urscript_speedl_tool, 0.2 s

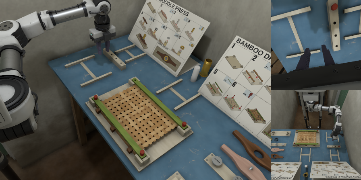R -113 627 882, 0 100 0, 79 0 61, 32. Base. Camera 739, 5 71 70, 100 -7 0

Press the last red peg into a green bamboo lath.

speedl(in_tool([0.179, 0.148, 0.030, 0.00, 0.00, 0.00]), a=5)
rq_move(180)
set_base([0.000, 0.000, 0.00])
